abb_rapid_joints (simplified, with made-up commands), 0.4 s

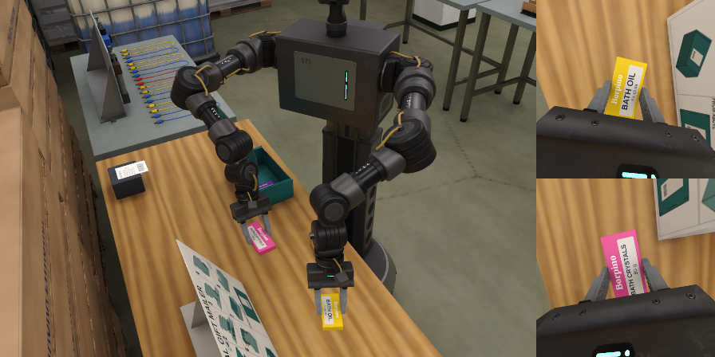R joints 96 7 -118 89 -44 -1 -67, 569 3 121, 17 30 -94, 86 -50 0, 55. L joints 94 21 -120 66 -62 -5 -11, 697 305 123, 29 18 -94, 53 -85 0, 49. Torso joints 781. Base. Camera 1349 608 1117, -64 -45 -62, -53 84 -7
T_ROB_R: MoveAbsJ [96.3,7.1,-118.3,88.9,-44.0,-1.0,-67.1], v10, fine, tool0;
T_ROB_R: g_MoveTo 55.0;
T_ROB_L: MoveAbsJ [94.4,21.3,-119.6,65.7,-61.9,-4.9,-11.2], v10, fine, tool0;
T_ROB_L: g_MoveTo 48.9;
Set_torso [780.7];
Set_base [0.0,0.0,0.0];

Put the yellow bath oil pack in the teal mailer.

T_ROB_R: MoveAbsJ [103.5,11.1,-116.3,99.0,-46.8,-0.1,-61.4], v150, fine, tool0;
T_ROB_R: g_MoveTo 50.1;
T_ROB_L: MoveAbsJ [94.5,21.4,-119.5,66.0,-62.0,-5.0,-11.0], v10, fine, tool0;
T_ROB_L: g_MoveTo 44.7;
